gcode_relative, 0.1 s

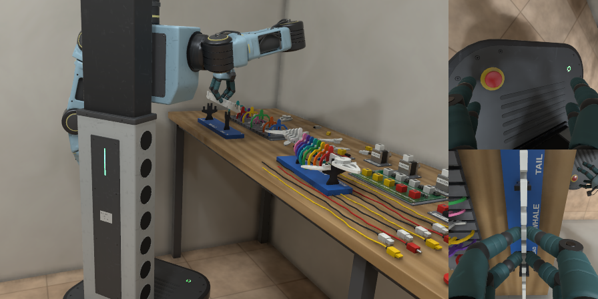R 437 -72 889, 9 10 -99, -76 65 0, 0, tips 18 -7 130, 19 9 131, -19 9 131, -19 -8 131. L 126 108 345, 19 -50 -85, -5 -87 50, 112, tips 19 66 131, 19 -66 131, -19 -66 131, -19 66 131. Base. Camera -1116 -833 1173, 87 41 -27, 44 -90 5

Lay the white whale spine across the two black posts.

T1 G91 G1 X0.2 Y-0.1 Z-0.4 A0.0 B0.0 C0.0 S0.0
